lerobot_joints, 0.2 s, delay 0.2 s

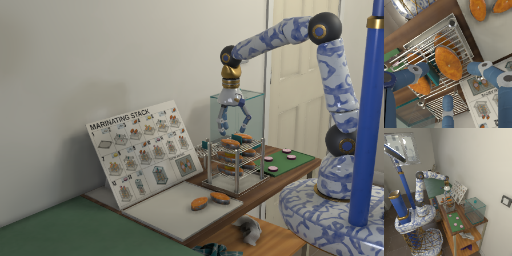R joints -32 8 -25 107 4 65 -24, 443 62 217, 0 0 -100, 87 50 0, 63, tips 0 -39 146, 34 20 147, -34 20 147. Torso joints 502. Base. Camera -463 1278 704, 63 -71 -30, -75 -66 -1
{"j1.pos": -32.0, "j2.pos": 8.2, "j3.pos": -24.9, "j4.pos": 107.5, "j5.pos": 3.6, "j6.pos": 65.2, "j7.pos": -24.2, "grip.pos": 44, "thumb_x.pos": 0.0, "thumb_y.pos": -39.0, "thumb_z.pos": 146.1, "index_x.pos": 34.1, "index_y.pos": 20.1, "index_z.pos": 146.8, "middle_x.pos": -34.1, "middle_y.pos": 19.6, "middle_z.pos": 146.8, "t1.pos": 502.0, "forward.pos": 0.0, "left.pos": 0.0, "turn_left.pos": 0.0}

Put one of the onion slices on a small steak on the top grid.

{"j1.pos": -32.0, "j2.pos": 8.3, "j3.pos": -24.9, "j4.pos": 107.4, "j5.pos": 3.7, "j6.pos": 65.3, "j7.pos": -24.2, "grip.pos": 63, "thumb_x.pos": 0.0, "thumb_y.pos": -59.2, "thumb_z.pos": 150.2, "index_x.pos": 51.7, "index_y.pos": 29.6, "index_z.pos": 149.8, "middle_x.pos": -51.7, "middle_y.pos": 29.7, "middle_z.pos": 149.8, "t1.pos": 502.0, "forward.pos": 0.2, "left.pos": 0.2, "turn_left.pos": 0.0}
